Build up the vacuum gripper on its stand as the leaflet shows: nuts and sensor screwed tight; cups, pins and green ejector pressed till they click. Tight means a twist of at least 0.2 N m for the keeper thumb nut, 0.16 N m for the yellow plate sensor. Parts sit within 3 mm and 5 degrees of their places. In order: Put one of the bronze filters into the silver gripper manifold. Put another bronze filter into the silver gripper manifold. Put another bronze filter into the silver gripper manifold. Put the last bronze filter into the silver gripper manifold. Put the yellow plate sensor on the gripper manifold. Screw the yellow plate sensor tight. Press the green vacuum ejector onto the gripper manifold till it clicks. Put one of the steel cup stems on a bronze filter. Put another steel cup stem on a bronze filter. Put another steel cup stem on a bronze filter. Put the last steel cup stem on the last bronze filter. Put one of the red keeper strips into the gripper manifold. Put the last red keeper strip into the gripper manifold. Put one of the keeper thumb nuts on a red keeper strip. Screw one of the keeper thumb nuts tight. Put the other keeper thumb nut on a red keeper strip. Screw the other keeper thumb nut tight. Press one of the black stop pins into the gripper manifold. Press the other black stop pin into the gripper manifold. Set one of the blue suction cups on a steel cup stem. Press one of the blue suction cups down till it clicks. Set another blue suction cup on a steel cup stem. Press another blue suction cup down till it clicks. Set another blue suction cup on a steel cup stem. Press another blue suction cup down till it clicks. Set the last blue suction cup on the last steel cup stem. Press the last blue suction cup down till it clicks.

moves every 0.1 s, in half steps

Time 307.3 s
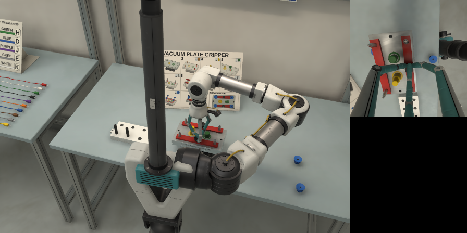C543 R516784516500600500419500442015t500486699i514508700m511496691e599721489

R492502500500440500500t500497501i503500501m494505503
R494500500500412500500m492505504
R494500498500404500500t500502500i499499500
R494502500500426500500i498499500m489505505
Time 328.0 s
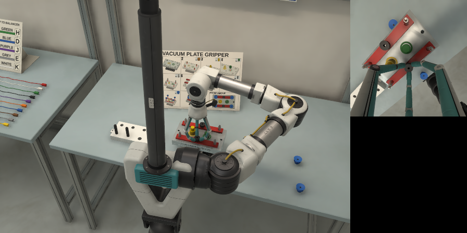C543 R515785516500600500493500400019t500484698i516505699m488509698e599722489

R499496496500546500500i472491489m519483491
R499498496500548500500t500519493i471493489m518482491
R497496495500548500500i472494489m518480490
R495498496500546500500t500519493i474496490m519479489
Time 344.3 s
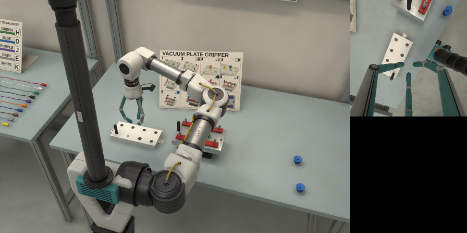C543 R446770530498600497463497407029t500479700i518510699m482511700e527712491

R374534567504492499500
R375538565505490497500
R377544564505490497500
R383550560505490497500
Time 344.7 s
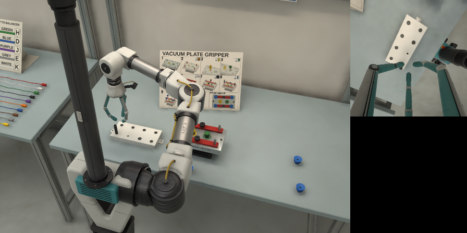C543 R429775540500600498467498406029t500479700i518510699m482511700e506713498

R408554547
R435554532
R463542518504498501500
R483526507
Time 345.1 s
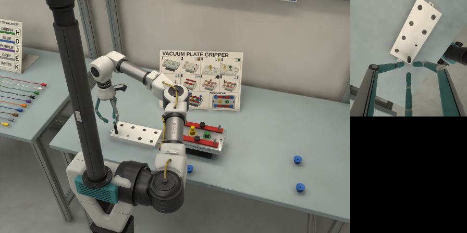C543 R417784546500600499470499405029t500479700i518510699m482511700e493717501

hold
hold
hold
hold
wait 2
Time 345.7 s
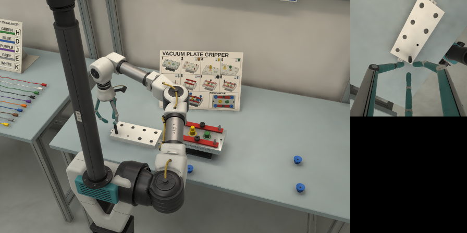C543 R416785547500600500470500405029t500479700i518510699m482511700e493718501

hold
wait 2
R512502495
R523508495
R523522495
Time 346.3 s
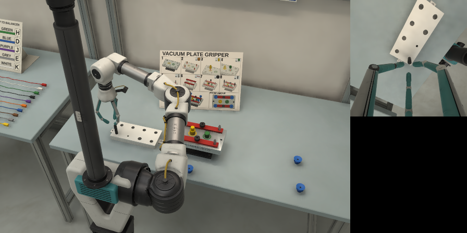C543 R418786546500600500470500405029t500479700i518510699m482511700e494718501

R516536497
R505546497
R501552498
R499554497
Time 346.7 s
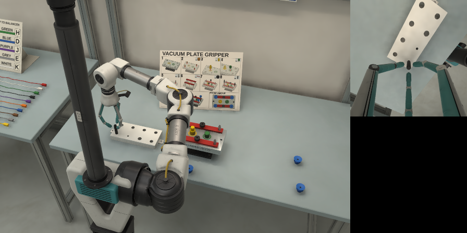C543 R420792546500600500470500405029t500479700i518510699m482511700e497722501

R499550497t500504500i498499500m503498500
R498536499500498500500t500506500i496498500m505497500
Rt500506500i496498500m505497500
Rt500506500i496498500m505497500
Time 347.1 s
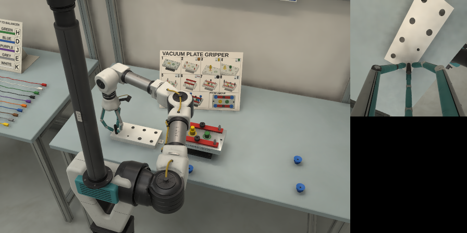C543 R420798546500600500471500404018t500485700i514508699m487508700e497725501

Rt500506500i496498500m505497500
Rt500506500i496498500m505497500
Rt500502499i496498500m501499499
Rt500504498i497498499m505497498
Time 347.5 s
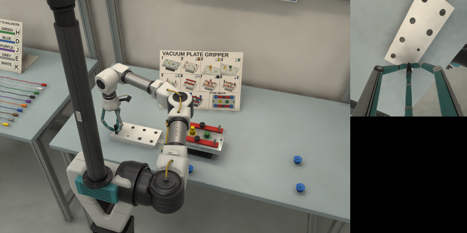C543 R420798546500600500471500404011t500489700i511507700m489507700e497725501

Rt500511496i488493495m514491494
Rt500515495i483490493m519489492
Ri484490493
R499494497i484490493
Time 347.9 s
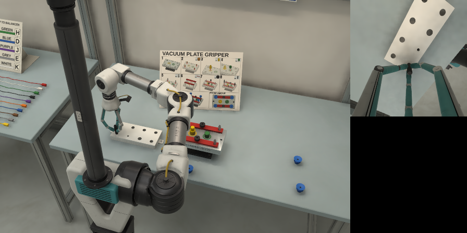C543 R420799546500600500471500404008t500491699i510506699m490506700e497725501

R499476497m518489492
R501450498
R513422493
R530402491
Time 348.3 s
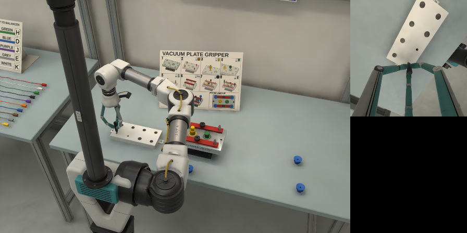C543 R421791546500600500471500404008t500491699i510506699m491506699e497722501

R559394485
R586400479
R607410473
R620422471
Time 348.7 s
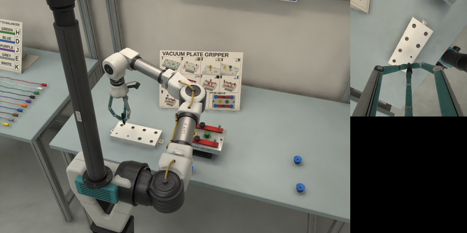C543 R432778544500600501471501404008t500491699i510506699m491506699e508714498

R627434469t500512495i483491492
R632442468
R635452469
R636456467
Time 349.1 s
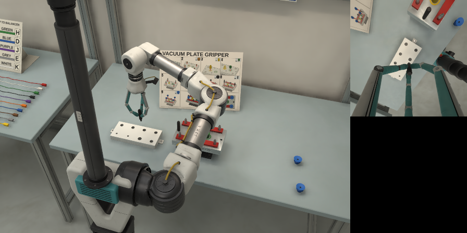C543 R452768539499600501471501404008t500491699i510507699m490506700e526711491

R636462467
R638466468
R639472466
R640476467e595480419
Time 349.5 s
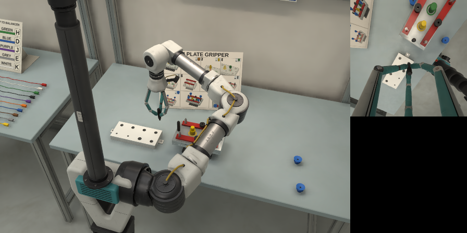C543 R477763534499600501471500404008t500491699i510507699m490506700e543710481

R640480467e590476413
R640482467t500512496i484490493m519491492
R640486467
R641492465
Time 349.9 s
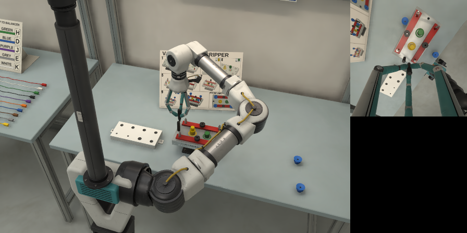C543 R499761529500600500471500404008t500491699i510506699m490506699e557707467

R640498467
R640502467
R640512467
R640520467
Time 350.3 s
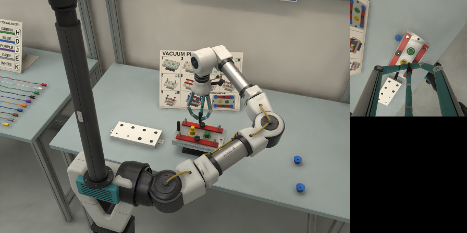C543 R521761524499600500471500404008t500491699i510506699m490506699e567710453

R634538469
R620552471
R589564478
R555566486
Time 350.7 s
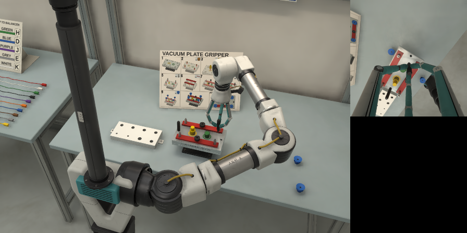C543 R539770520499600500471500404008t500491699i510506699m490506699e574715442

R526550491
R508530496
R501512498501502498500
hold
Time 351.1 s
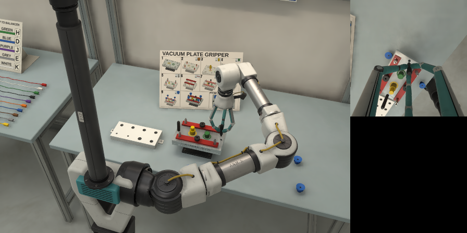C543 R542775520500600500471500404008t500491699i510506699m490506699e575718439

hold
hold
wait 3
R494496498m520491492
hold
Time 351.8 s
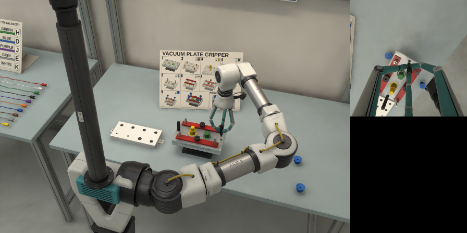C543 R542775520500600500470500405008t500491699i510506699m490506700e575718439

hold
hold
hold
R502504501497500503500
R504512499496500507500
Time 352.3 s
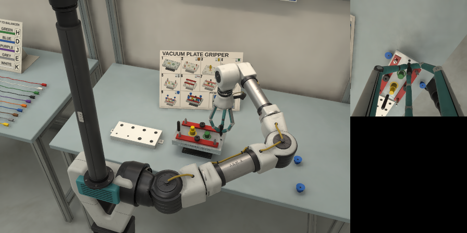C543 R541775520500600500470500405008t500491699i510506699m490506700e575718439

R506518500494500506500
R504522499496500505500
R501522498e501504498
R498524499499500502500
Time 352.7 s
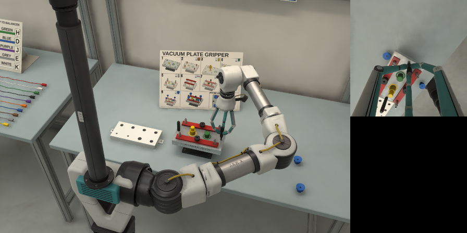C543 R542779520497600497470496405008t500491699i510506699m490506700e575720439

R498526499
R499528497
R498526499t500511497
R498526499t500512496i482489492m521490491
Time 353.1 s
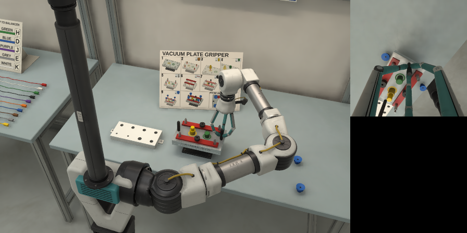C543 R542783520496600497470496405008t500491699i510506699m491506699e575720439

R498526499t500514495i479488490m523489489
R499528497t500516494i477487489m526487488
R499526497t500517494i476487489m526487488
hold
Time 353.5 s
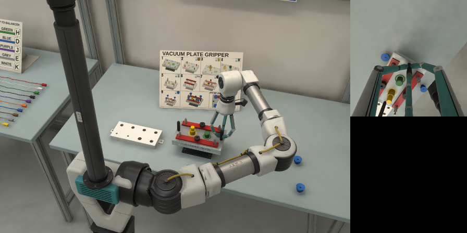C543 R542784520496600498470497405007t500492699i510506698m491506699e575721439

Rt500518493i478487491m524485489
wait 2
R499508497
R499500497
R499496497
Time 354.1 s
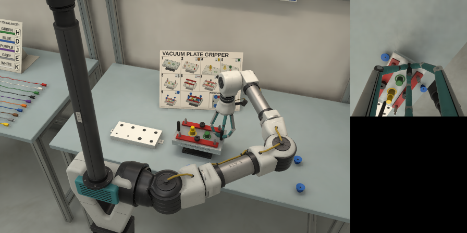C543 R542784520496600498470497405007t500492698i510506698m491506699e575721439

R499494497
hold
hold
Rt500515494i481488491m521487490
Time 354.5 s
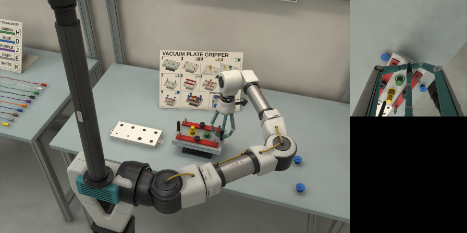C543 R543784520496600497470496405008t500492698i510506699m491506699e575721439

R496496499t500512496i484490494m517489493
hold
hold
R496496499500498500500t500507498i492495497m509494497
Rt500500499i500500499m501500500
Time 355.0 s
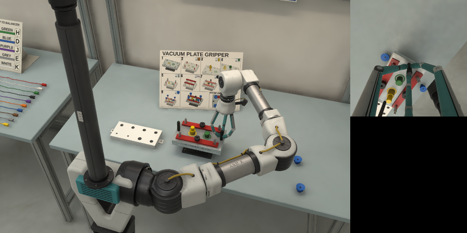C543 R543784520496600497470496405009t500491699i510507699m490506700e575721439

Rt500499500i501500500m499500500
R496494499t500499500i501501500m499501500
R496470499t500498500i501501500m498501500
R495444496t500498500i502501500
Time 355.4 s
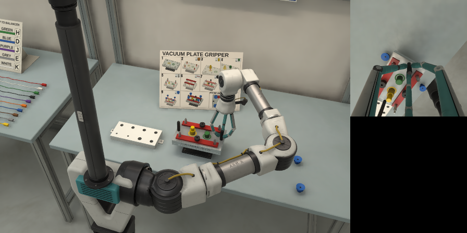C543 R542782520496600497471496404014t500489699i513508699m488508700e575721439

R485414489t500493500i505503500m495503499
R468404475501498498500t500496500i502501500m498501499
R437432453501494498500t500492500i506503500m494503499
R410474434501490496500t500489500i510505500m491505500
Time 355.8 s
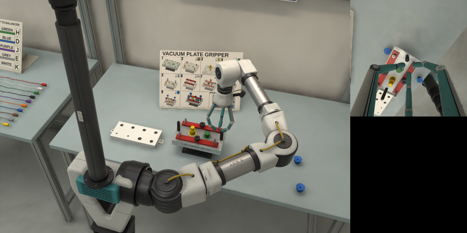C543 R537770516497600498472497404028t500480699i518511699m483510699e575716439

R394520418501488496500t500487500i511506500m489506500
R388550415503488497500i506503500e510516476
R390570415503488499500i502501500e508522480
R394582418503490499500e506524487
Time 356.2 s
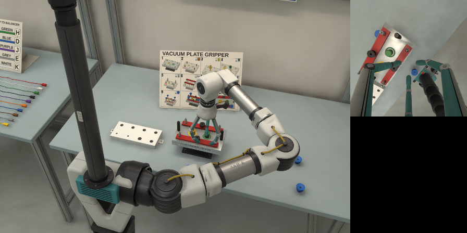C543 R521777503499600500479499402048t500470699i527515699m474516699e576718436

R399594422500490500500
R406598431500490500500
R429596446500492500500
R451584464
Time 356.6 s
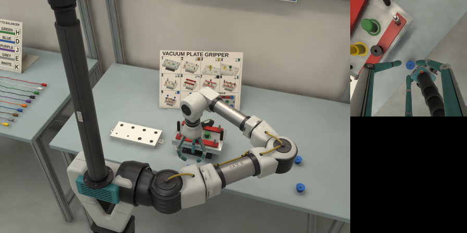C543 R508792493500600500483500401048t500469699i527515699m474516699e576723438

R473558479
R487534489
hold
hold
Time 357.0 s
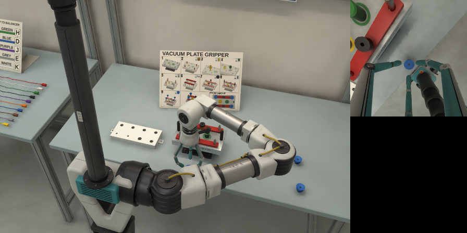C543 R506798492500600500484500401048t500469699i527515699m474516699e576726438

hold
hold
hold
R497512497
R497526497
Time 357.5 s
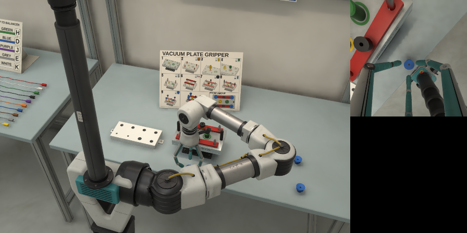C543 R506799492500600500484500401048t500469699i527515699m474516699e576726438

R497540495501500498500
R499544497t500502500i498499500m502499500
R499534497501498498500t500507500i493496500m506496500
Rt500502500i497498500m503498500
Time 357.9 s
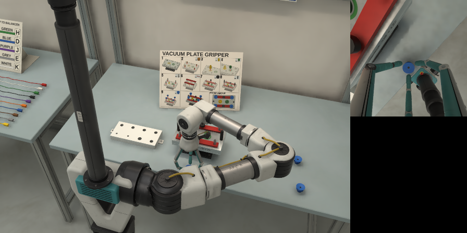C543 R506805491500600500484500401042t500472699i524514699m476514699e576729438

Rt500510497i486492496m514492496
R496500499500500500500t500503500i498499500m502499500
R496498499500502500500t500502501i499499501m501499501
Rt500505499i491495498m508495498
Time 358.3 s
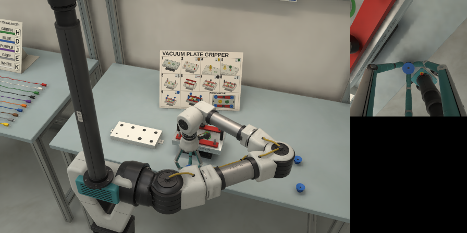C543 R506806491500600500484500401031t500477699i519511699m481511699e576730438

Rt500516494i477487491m522487491
Rt500524491i469482486m531482486
Rt500522492m529484487
Rm529483487
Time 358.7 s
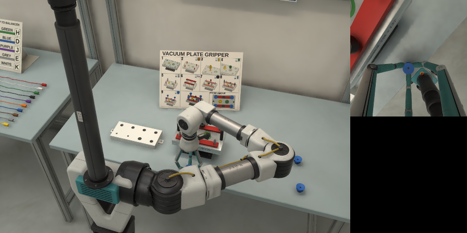C543 R506806491500600500484500401025t500481697i516509698m484509698e576730438

R498494499i471483486m529483487
R500474500
R505450504
R519420512e505464485
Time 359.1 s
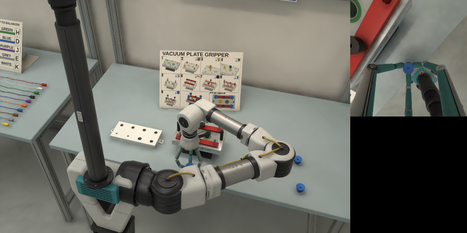C543 R506802492500600500484500401024t500481697i515509698m484509698e576729438

R536398524e507454479
R554388536
R566386544
R575392549
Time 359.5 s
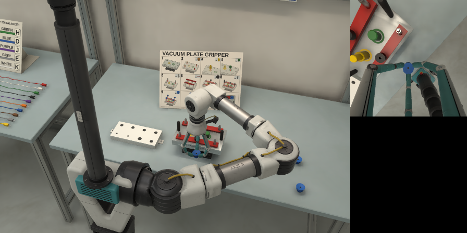C543 R515786497500600500484500401024t500481697i515508698m484509698e577722435

R580396552
R585402556
R587414557
R573446548
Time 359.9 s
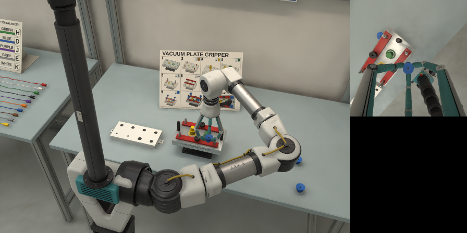C543 R528772506500600500484500401024t500481697i515508698m484509698e577717434

R554478536
R531498520
R516502509
hold
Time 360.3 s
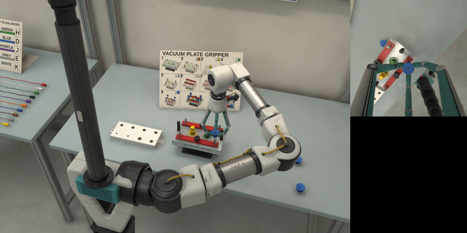C543 R534771510500600500484500401025t500480697i515509698m483509698e577717435

hold
R498498499
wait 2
R496504499503500499500
R496508499503500497500
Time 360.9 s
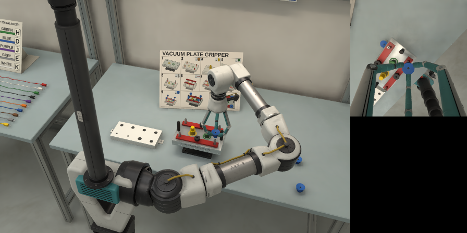C543 R534771510501600500484500401026t500480697i516510698m483509698e577717435

R496512499
R496516499501500496500
R496524499
R496530499
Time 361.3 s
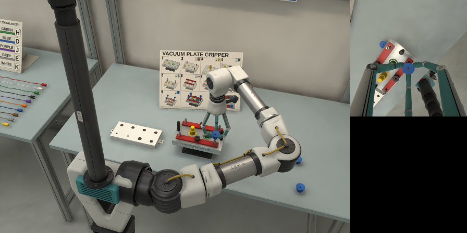C543 R534774510502600501484501401026t500480697i516510698m483509698e577718434

R498524499
Ri471481486m530484486
R499512497500500500500
hold
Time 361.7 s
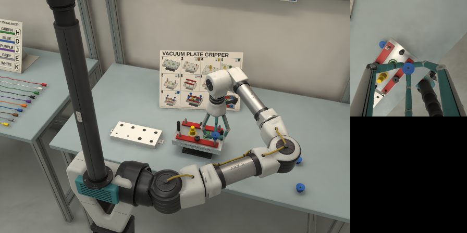C543 R534775510502600502484502401025t500479697i517509698m484509697e577718434

hold
Rm528485488
R498510499
R498500499
R499488497
R499476497
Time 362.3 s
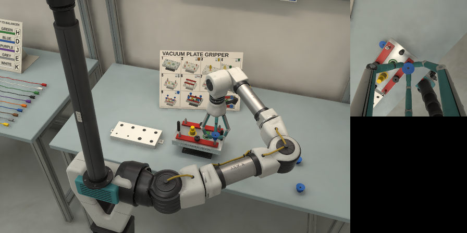C543 R534775510502600502484502401026t500479697i517509698m484509697e577718434

R499468497
R496468499
R496478499e498486499
hold
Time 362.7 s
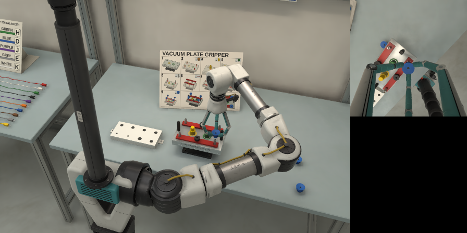C543 R534771510502600501484502401026t500479697i517509698m484509697e577717434

Rt500521494m528483488
hold
hold
hold
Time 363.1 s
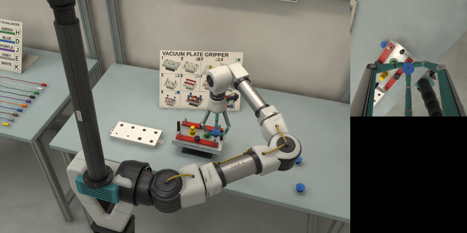C543 R534771510502600501484502401026t500478698i517509698m484508697e577716434

R494504498501500498500
R493510496
R493516496
R495520496501500498500
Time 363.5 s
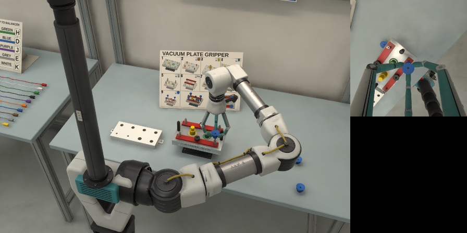C543 R534773510503600501484502401026t500478698i517509698m484508697e577716434

R497526497
R497530497
R497526497
hold
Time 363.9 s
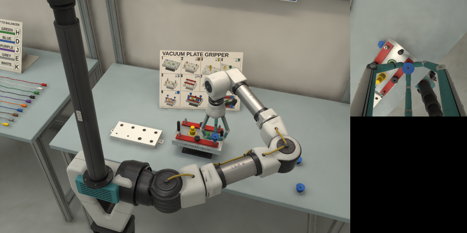C543 R534777510503600502484502401026t500479698i517509698m484508697e577718434

hold
hold
R497502501500498500500t500517495i477486490m521488491
Rt500506499i492495498m507496498
Rt500499500i501500500m499500500
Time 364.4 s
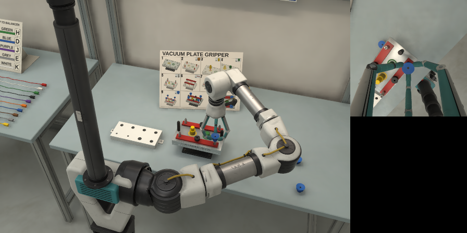C543 R534777510503600502484502401027t500478698i518509698m484509697e577718434

R496500499500500500500t500499500i501500500m499500500
R497490501499502502500t500498500i501500500m499501500
R499478502499502504500t500498500i501501500m499501500
R499468502498500506500
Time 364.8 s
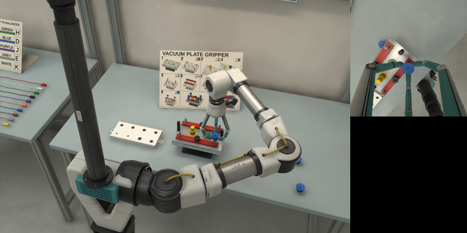C543 R534776510502600501484502401032t500475698i520510698m482510698e577718434

R499466502498500506500t500499502i499501501m499501502
R500474500499498504500t500501502i497500501m501500502
R500482500t500502501i497499501
Rt500505500i496498500m504498500
